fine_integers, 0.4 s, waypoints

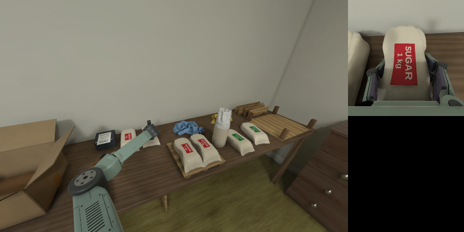R 1003 -139 28, 78 -6 -62, -7 -100 1, 80. Base. Camera 239 -34 595, 81 -32 -48, -37 -93 0
100331,-13944,2767,27967,-977,13450,8023,0,0,0

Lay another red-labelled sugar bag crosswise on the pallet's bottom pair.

100538,-13777,2333,27981,-970,13452,7254,1,-1,0
